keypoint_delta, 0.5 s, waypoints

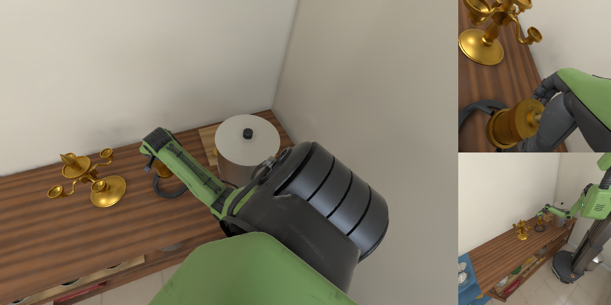R -281 644 404, 13 98 13, -87 5 49, 62, tips 14 7 125, 24 84 126, 6 83 125, -10 40 62. Base. Camera 846, 0 83 56, 100 0 0

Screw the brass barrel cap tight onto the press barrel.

R523499529425503430490502459t501515500i500492500m500491499r500501495 B500500500
